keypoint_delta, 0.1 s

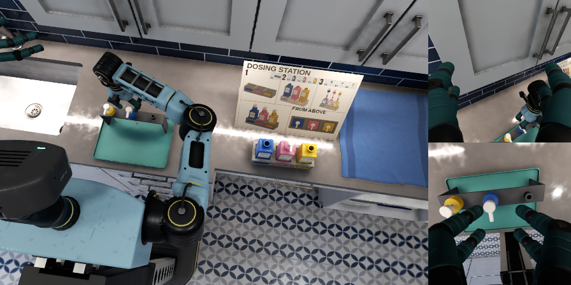R -295 981 482, 1 100 -1, 97 -1 -24, 40, tips 18 -28 131, 19 28 131, -19 28 131, -19 -29 131. L -466 600 489, 59 24 77, 79 -1 -61, 112, tips 19 66 131, 19 -66 131, -19 -66 131, -19 66 131. Base. Camera 1201, 0 95 32, 100 0 0

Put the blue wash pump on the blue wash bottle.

R484518504491498499502500508t500500501i500500500m500500500r500500500 L500500500501500499501499500
